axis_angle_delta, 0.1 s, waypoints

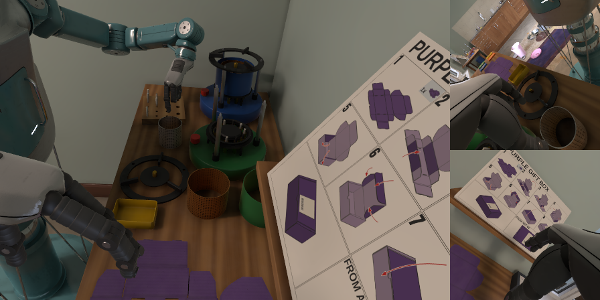R 523 -408 445, 29 0 -96, 96 0 29, 96, tips 15 -12 123, 21 106 124, 4 106 125. L 439 319 166, 0 0 -100, 13 99 0, 48, tips 15 -4 125, 15 -89 125, 7 -44 74. Base. Camera 654 -555 710, -3 78 -63, 99 12 10

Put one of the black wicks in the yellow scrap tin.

right position: 0.0 0.0 0.0; rotation: -0.11 0.99 0.11 0.3
left position: 3.9 0.0 3.6; rotation: 0.00 0.00 1.00 12.9; gripper: 2.7; thumb: 0.0 -1.5 0.0; index: 0.0 1.6 0.0; middle: 0.0 0.0 -0.1
base: 0.0 0.0 0.0
